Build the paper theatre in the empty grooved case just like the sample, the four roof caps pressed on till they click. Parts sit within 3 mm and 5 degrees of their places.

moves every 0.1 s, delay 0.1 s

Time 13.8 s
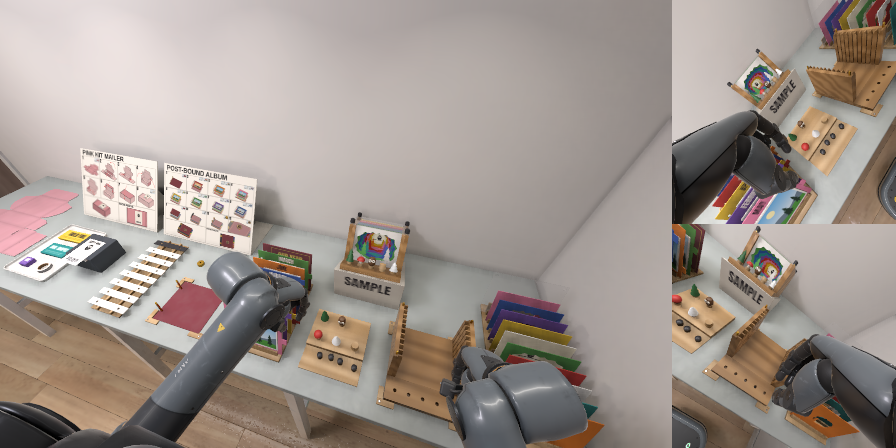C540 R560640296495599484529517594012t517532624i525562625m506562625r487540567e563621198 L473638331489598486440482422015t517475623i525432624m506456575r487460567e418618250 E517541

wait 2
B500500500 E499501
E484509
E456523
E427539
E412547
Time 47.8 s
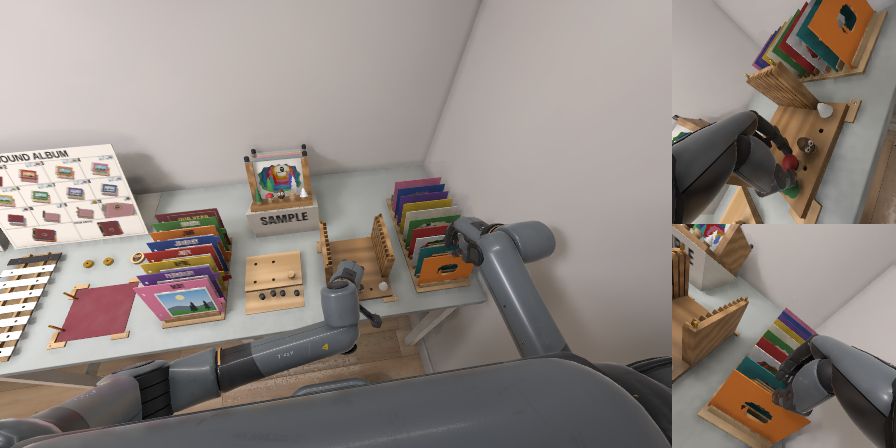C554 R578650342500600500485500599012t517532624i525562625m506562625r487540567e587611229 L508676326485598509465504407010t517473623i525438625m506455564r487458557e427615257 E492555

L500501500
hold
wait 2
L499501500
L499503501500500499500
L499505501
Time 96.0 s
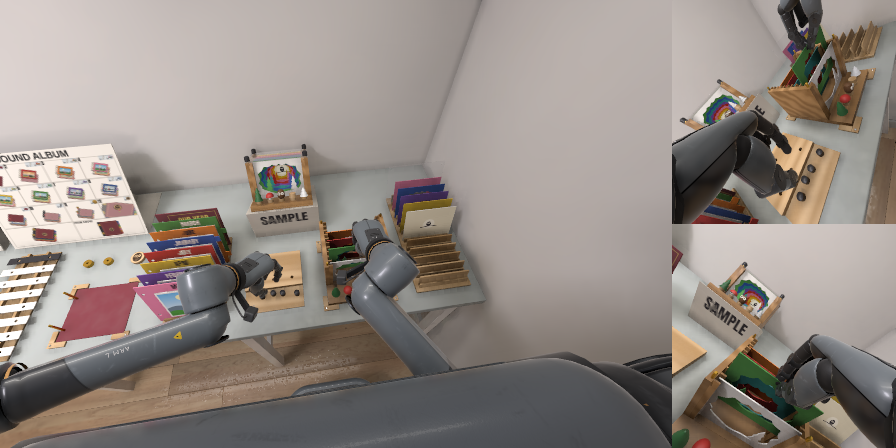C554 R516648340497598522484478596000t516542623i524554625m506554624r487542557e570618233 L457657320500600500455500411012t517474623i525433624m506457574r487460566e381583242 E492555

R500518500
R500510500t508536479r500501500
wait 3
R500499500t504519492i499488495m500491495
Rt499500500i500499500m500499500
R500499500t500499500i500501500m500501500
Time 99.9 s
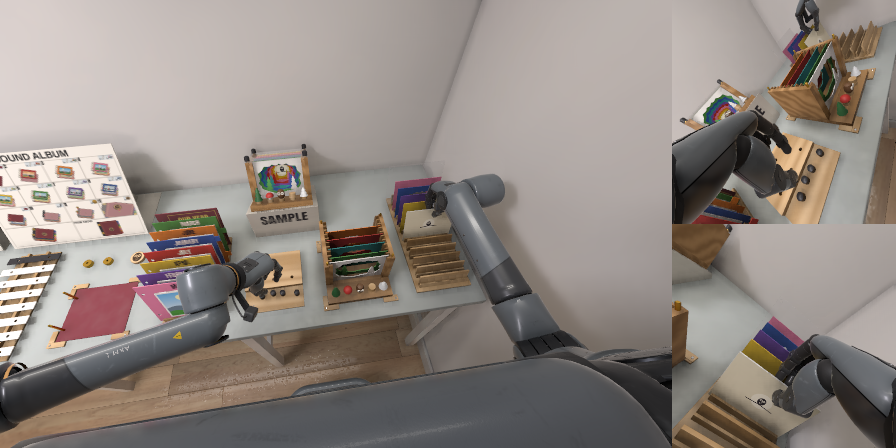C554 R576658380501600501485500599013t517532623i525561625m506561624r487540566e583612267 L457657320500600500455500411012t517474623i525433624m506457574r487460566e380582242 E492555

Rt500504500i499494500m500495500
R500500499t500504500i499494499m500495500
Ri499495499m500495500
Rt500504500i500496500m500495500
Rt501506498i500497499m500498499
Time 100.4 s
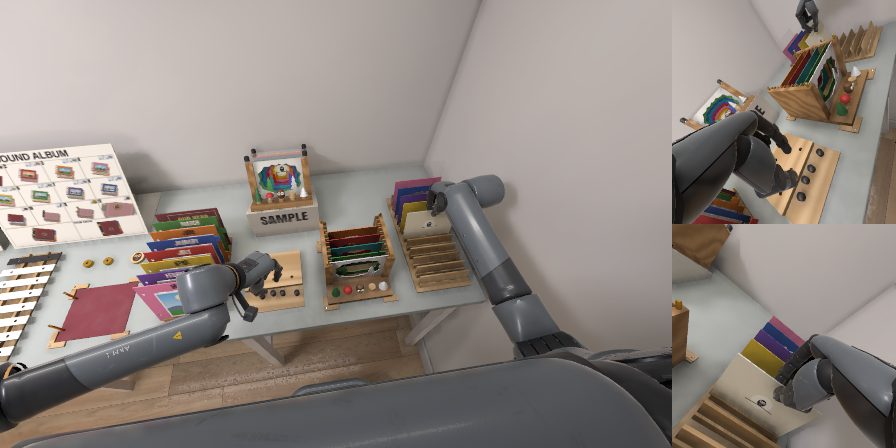C554 R576658380501600501485500599000t517537624i524554625m506554625r487540566e583612267 L457657320500600500455500411012t517474623i525433624m506457574r487460566e381582242 E492555

R500499501t503521491i499490495m500492494r500500498
R500492502t505533482i499483491m500485490r500500497
R500483504t506535480i498481490m500483490
R500475505i498480490m500483490r500500497
R499469505500500501500t506533481r500500497
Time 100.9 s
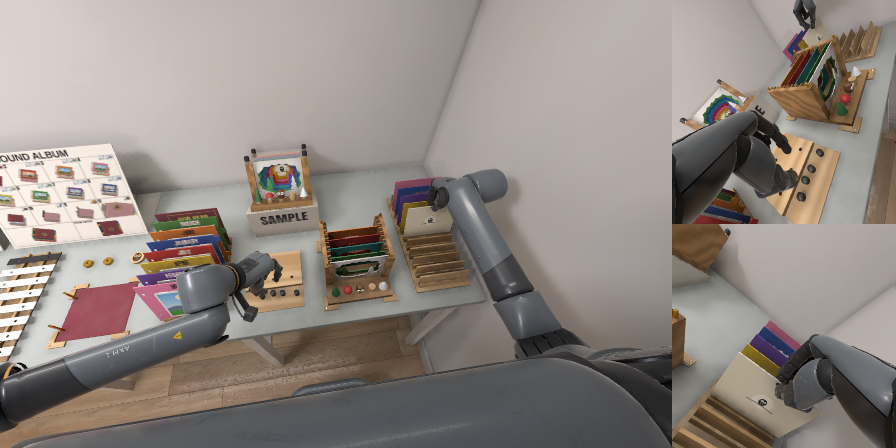C554 R576654381501600501485499599000t517541622i524553624m506553624r487540564e584612268 L457657320500600500455500411012t517474623i525433624m506457574r487460566e380582242 E492555

R495461501504500502500
R492456496507500502500r500500497
R488453490509499502500
R483454488510499502500
R473461488509499502500r500501498
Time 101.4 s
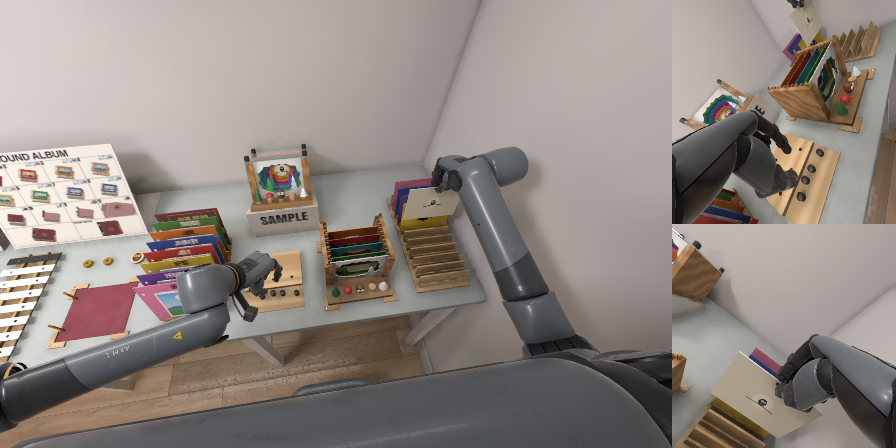C554 R571631380498599512484488598000t517541622i524553624m506553624r487540559e586611266 L457657320500600500455500411012t517474623i525433624m506457574r487460566e380582242 E492555

R464469488507499502500
R455480489504499501500
R451491491502500500500i498479490r500501499
R449496491
R448498491
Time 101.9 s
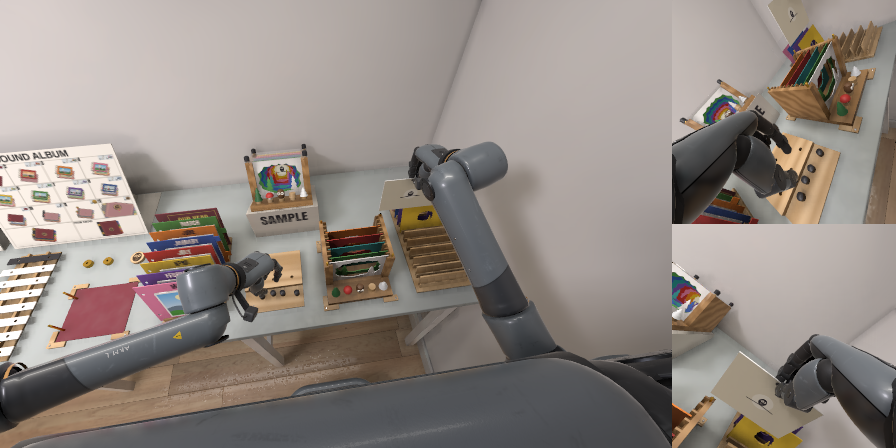C554 R549620374496598521484478596000t517541622i524553624m506553624r487542557e580615263 L457657320500600500455500411012t517474623i525433624m506457574r487460566e380582242 E492555

R448499491
R449500491
R451500491
R453500492
R463503493e490500506
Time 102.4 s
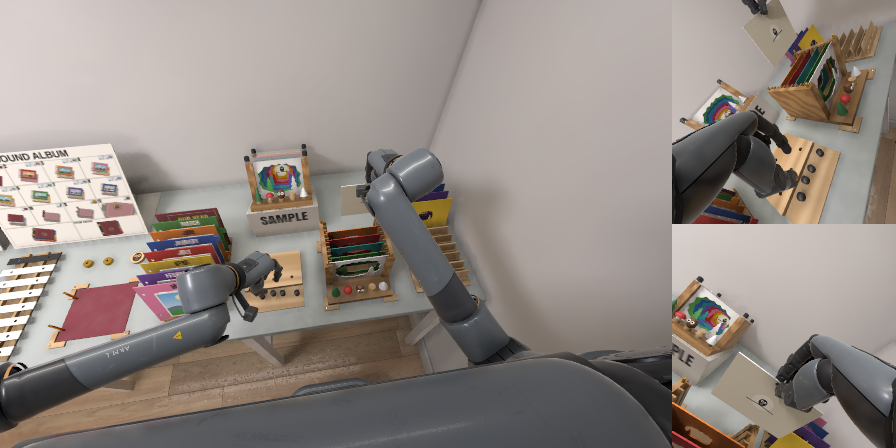C554 R522620369496598521484479596000t517541622i524553625m506553624r487542557e568618266 L457657320500600500455500411012t517474623i525433624m506457574r487460566e381582242 E492555

R475506495e502498506
R488509498e505498502
R497509499e503500498
R500506500
R500502500
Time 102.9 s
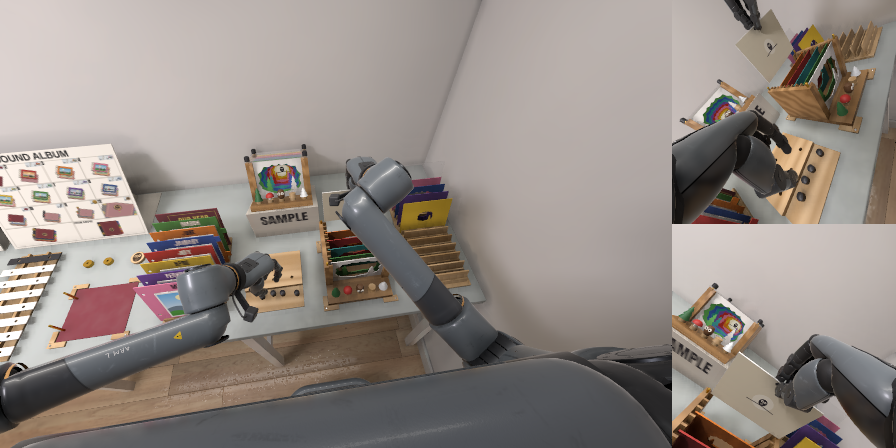C554 R513624368496598521484479596000t517541622i524553625m506553624r487542557e566618268 L457658320500600500455500411012t517474623i525433624m506457574r487460566e380582242 E492555

R500500500
hold
Rt506532482i498478489r500501499
hold
hold
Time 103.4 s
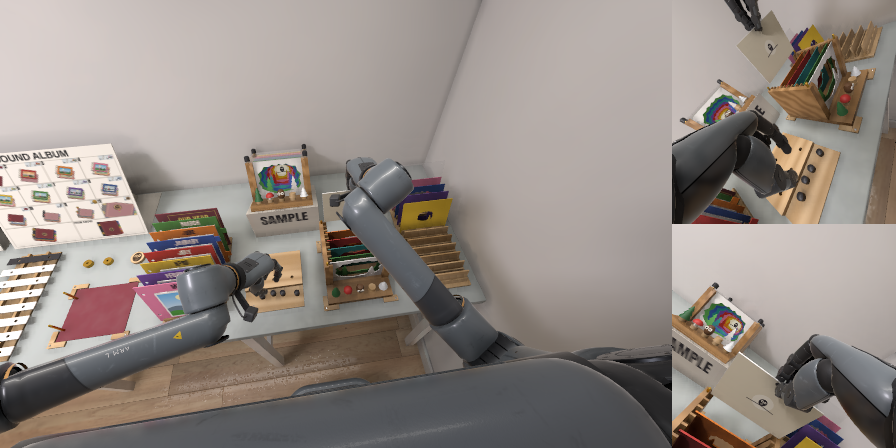C554 R513624368496598521484479596000t517541622i524553625m506553624r486543557e566618267 L457657320500600500455500411012t517474623i525433624m506457574r487460566e381582242 E492555

hold
R500504501501500501500
R501509502
R501513501
R501515500
R500520500
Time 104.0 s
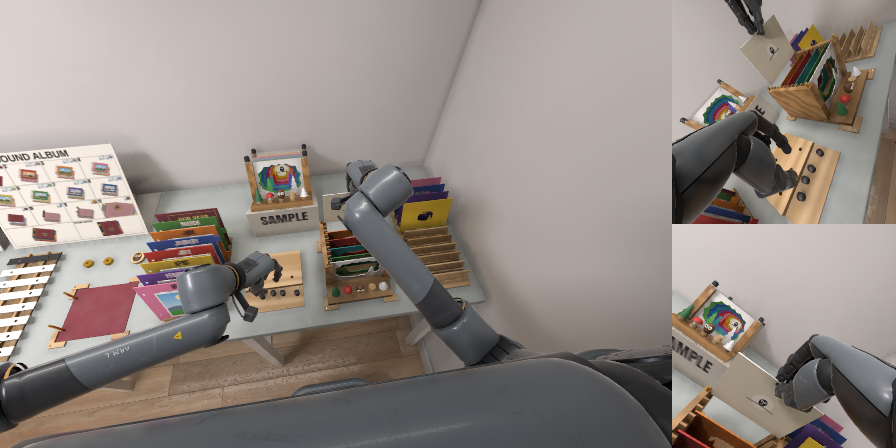C554 R513627368495598521484478596000t517541622i524553625m506553624r486543556e566618266 L457657320500600500455500411012t517474623i525433624m506457574r487460566e381582242 E492555

R499526500
R499535499
R499540499501499501500
R500538500
R500533500
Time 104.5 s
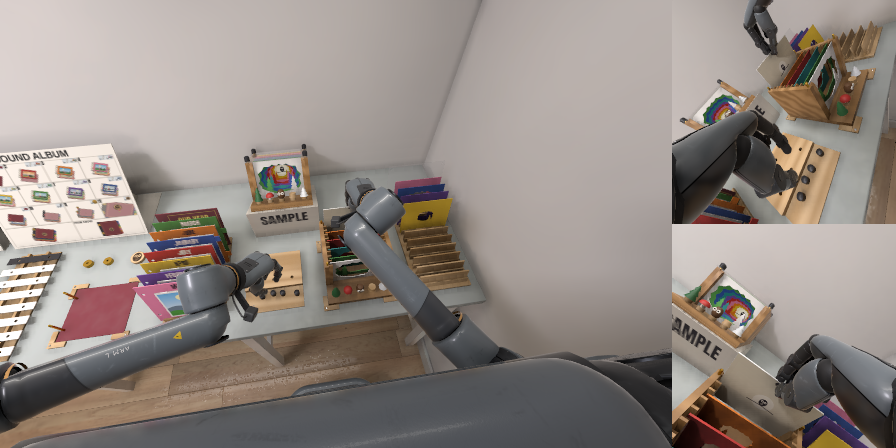C554 R513643368495597522483478596000t517541622i524553625m506553624r486543556e567619261 L457657320500600500455500411012t517474623i525433624m506457574r487460566e381582242 E492555

R500527499
R500519499
R500510500
hold
hold
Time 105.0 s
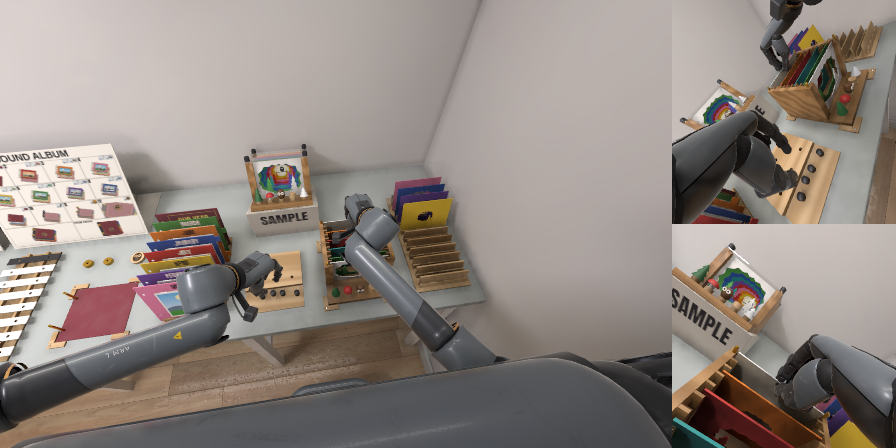C554 R513656368495597522483477596000t517541622i524553625m506553624r486543556e566619258 L457657320500600500455500411012t517474623i525433624m506457574r487460566e381582242 E492555

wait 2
Rt504525488i499483492m500488494
R500499500t501509497i500494498m500496498
Rt500499500i500501500m500501500
R500498500t500499500i500501500m500501500
R501491500499500499500t500499500i500502500m500502500
R503484501497500499500t500499500i500502500m500502500
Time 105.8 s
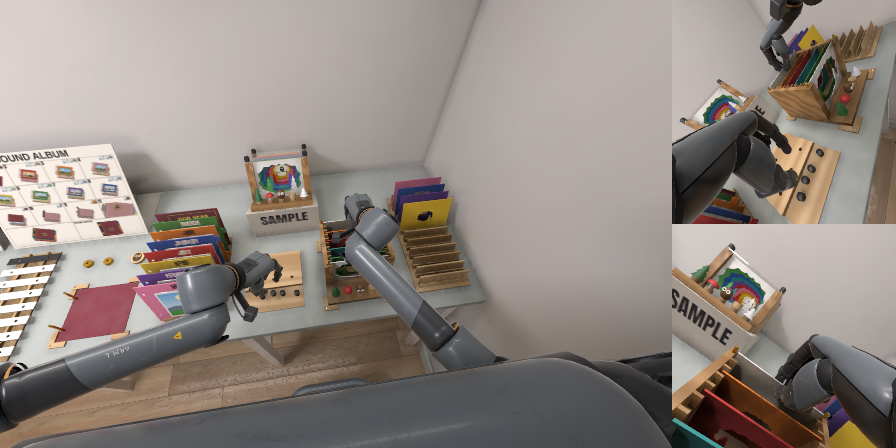C554 R513655368495597522483478596000t516538623i524555625m506555624r486543556e566619258 L457657320500600500455500411012t517474623i525433624m506457574r487460566e381582242 E492555

R510480503492501499500t500495500i501507500m500506500r500499502
R517480506488501498500t500493500r500499505e509494524
R526482510485500497500t500495500r500499505
R534487514483500496500t500498501r500499505
R539491518483501496500r500499505
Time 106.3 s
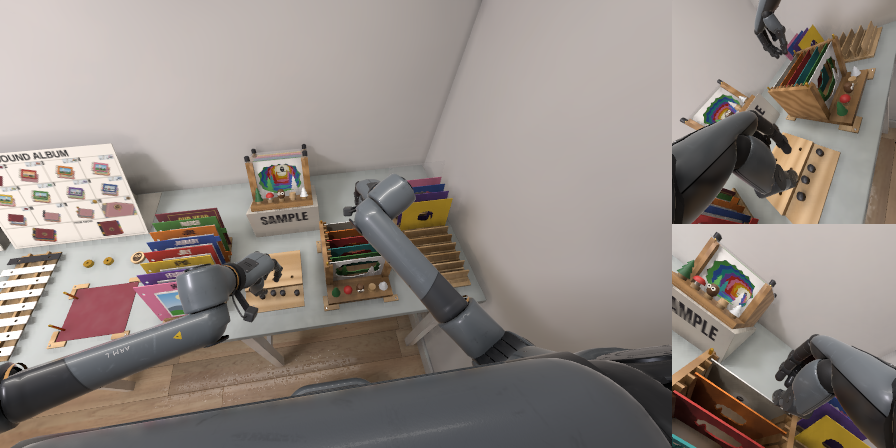C554 R522645371498600503484497599012t516532623i525562625m506561624r487542561e570617267 L457657320500600500455500411012t517474623i525433624m506457574r487460566e381582242 E492555

R543495520484501496500r500499505
R547498520488501497500m500501500
R548501520492501498500
R549505518498500499500
R549507517504500500500
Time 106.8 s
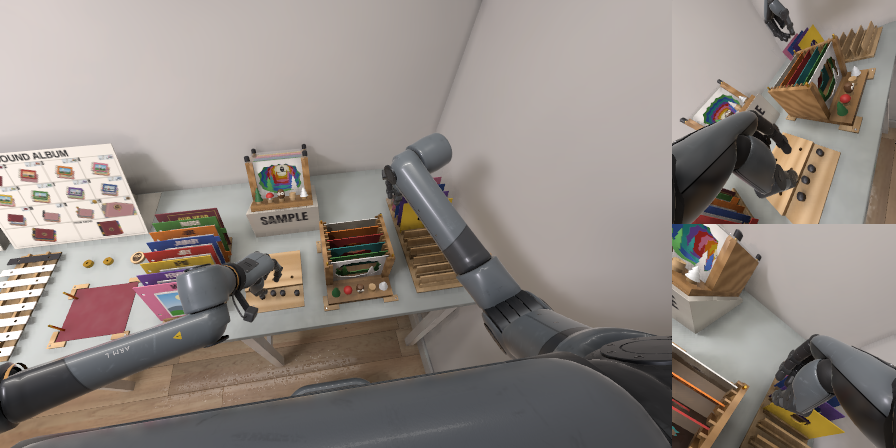C554 R546644381503598481485519597013t516532624i525562625m506562624r487541566e575610282 L457657320500600500455500411012t517474623i525433624m506457574r487460566e381582242 E492555

R548510515508501501500
R546512514511500502500
R542513512511500501500
R535514509509500501500
R521517504506500501500
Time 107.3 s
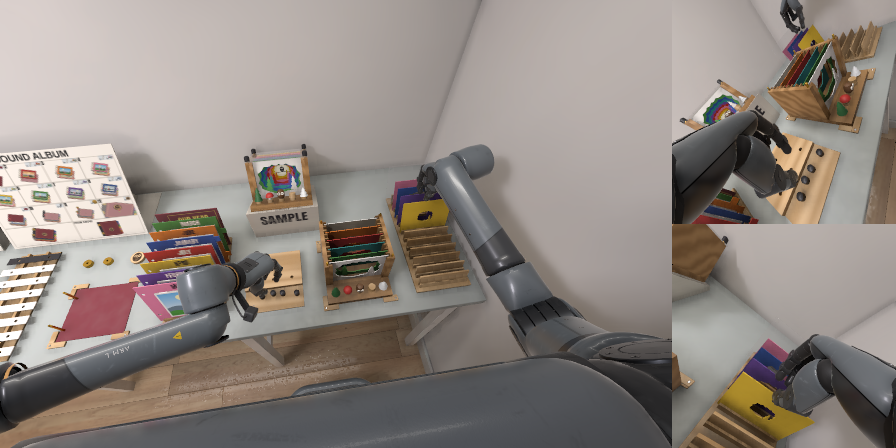C554 R570649389501600496485504599013t516532624i525562625m506562624r487541566e583608279 L457657320500600500455500411012t517474623i525433624m506457574r487460566e380582242 E492555

R509519499
R502517496
R501514495
R500508497
hold
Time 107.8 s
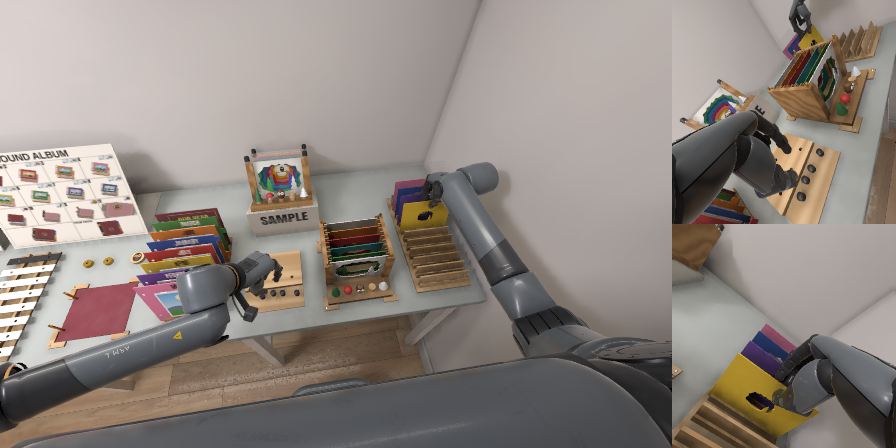C554 R575658388500600500485500599013t516532624i525562625m506562624r487541566e584609276 L457657320500600500455500411012t517474623i525433624m506457574r487460566e381582242 E492555

hold
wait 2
R500501500501500500500t501506500i499494500m500496501
hold
R500501499t500506500i499493500m500495500
Rt500505499i499493499m500494499
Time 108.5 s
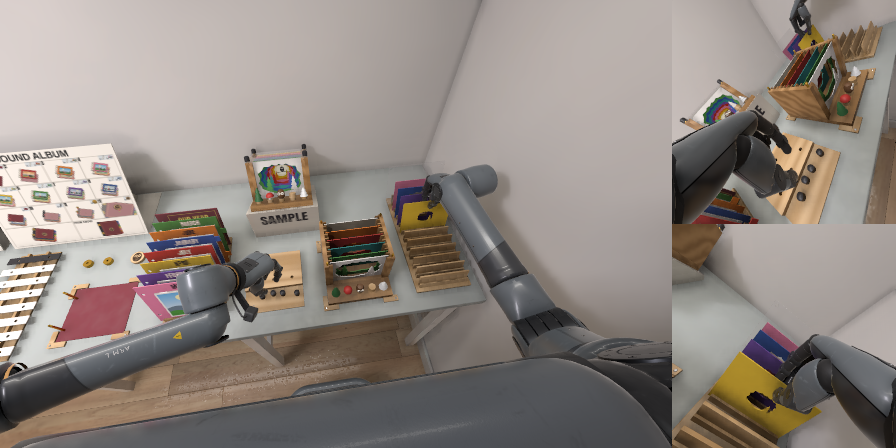C554 R575658388500600501485499599006t517536624i524558625m506559625r487541566e584609275 L457657320500600500455500411012t517474623i525433624m506457574r487460566e381582242 E492555

Rt500505500m500494500
Rt500500499i500498499m500495500
Rt502515495i499492497m500495497r500500499
R500499500t504529485i499485493m500489492r500500497
R500492502t506540477i498479490m500484489
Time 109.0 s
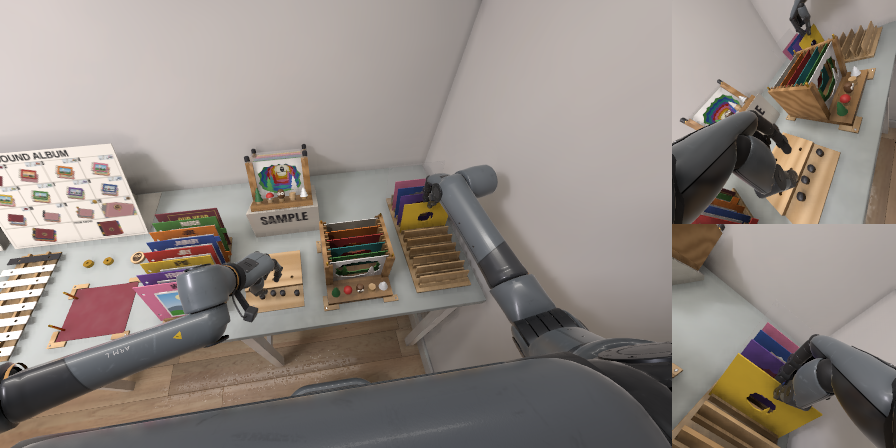C554 R575658388500600501485499599000t517539624i524554625m506553625r487541566e584609275 L457657320500600500455500411012t517474623i525433624m506457574r487460566e381582242 E492555

R500483504t506537478r500500497
R499474506t507536479i498478489r500500497
R498468505501500500500m500483489
R496460500504500500500t507535480r500500497
R493457492507499501500
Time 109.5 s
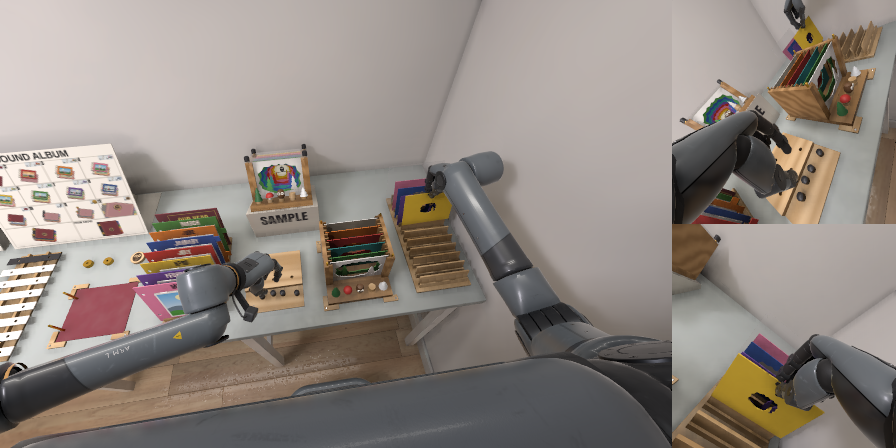C554 R574648390500600502485498599000t516542623i524554625m506554624r487541562e585608277 L457657320500600500455500411012t517474623i525433624m506457574r487460566e380582242 E492555

R489454486509499502500r500501497
R484455483510499503500
R474461482509499503500
R465469481507499502500m500483490r500501498
R457481481504499501500
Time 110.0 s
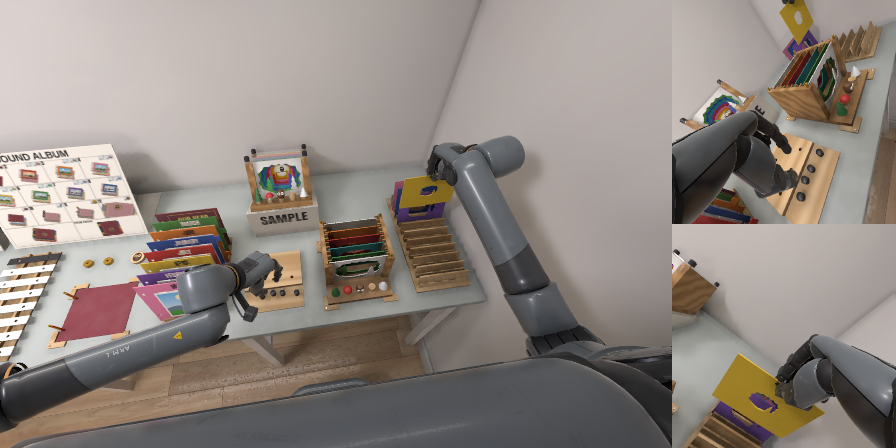C554 R566625384497598518484482597000t516542623i524553625m506554624r487542558e587610269 L457657320500600500455500411012t517474623i525433624m506457574r487460566e380582243 E492555

R453491482
R451496483
R450498483500500500500
R450499483
R450500483
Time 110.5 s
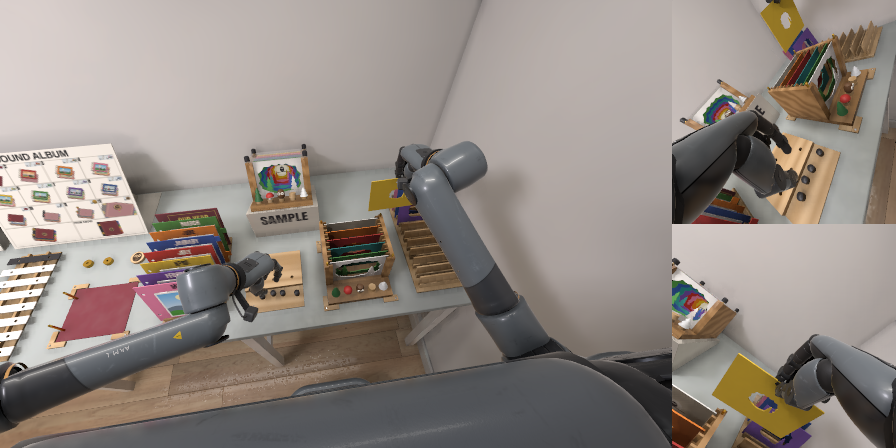C554 R541620374496598521483478596000t516542623i524553625m506554624r486543556e578615265 L457657320500600500455500411012t517474623i525433624m506457574r487460566e381582242 E492555

R452500483
R455500485
R464503488
R475506491
R488508495
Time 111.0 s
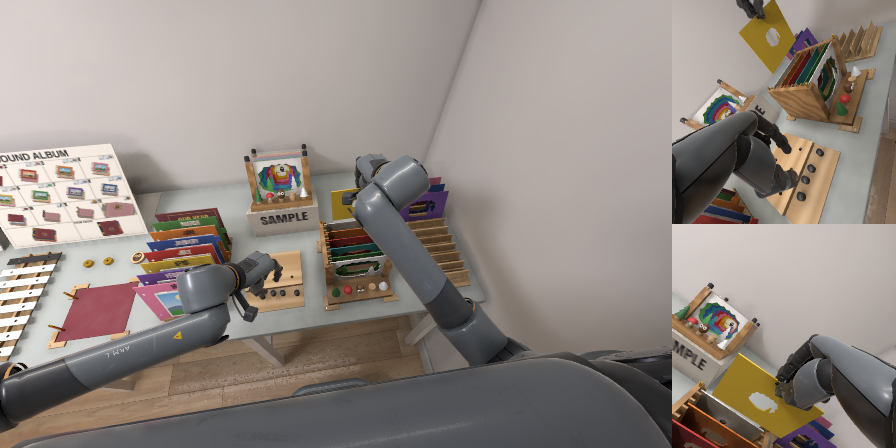C554 R517620366496598521483478596000t516542623i524553625m506554624r486543556e567618265 L457657320500600500455500411012t517474623i525433624m506457574r487460566e381582242 E492555

R496509498
R500507500
hold
hold
hold
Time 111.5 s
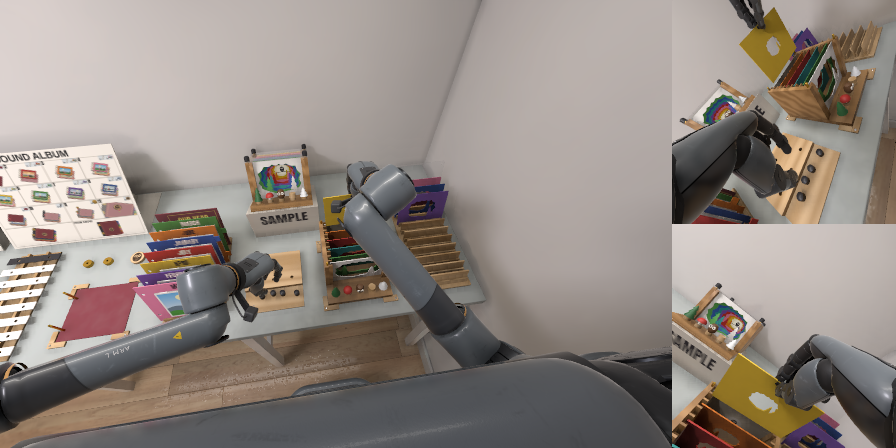C554 R513624365496598521483479596000t516542623i524553625m506554624r486543556e566618264 L457657320500600500455500411012t517474623i525433624m506457574r487460566e380582242 E492555

hold
R500504500500501502500
R500508500500502503500
R500511500
R500513500500500501500
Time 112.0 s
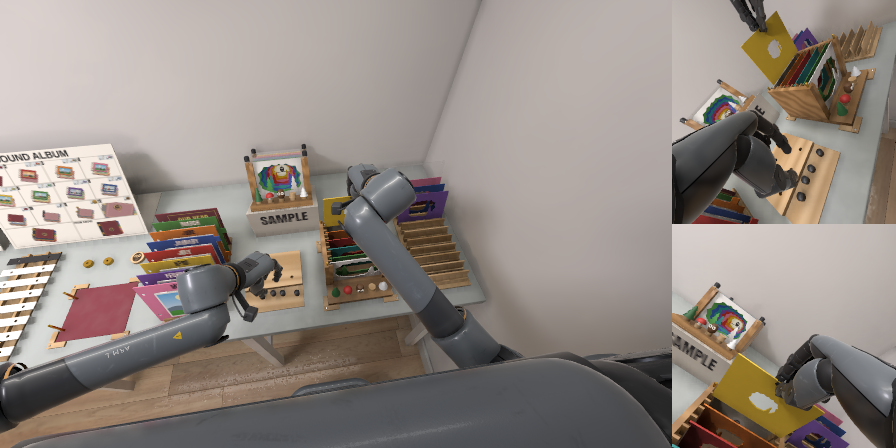C554 R513626365494598521486478597000t516542623i524554625m506554624r486543556e566619263 L457657320500600500455500411012t517474623i525433624m506457574r487460566e380582242 E492555

R500519500
R500525500
R500533500
R500539500
R500537500t508535480
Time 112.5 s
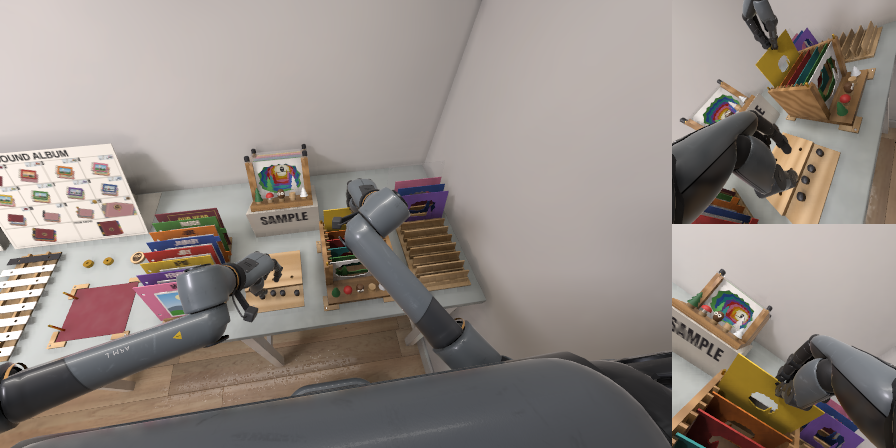C554 R513640365494598521486479597000t516542623i524554625m506554624r486543556e566619258 L457657320500600500455500411012t517474623i525433624m506457574r487460566e381582242 E492555

R500531500
R500525499e502500496
R499518499
R499509500
R500503500
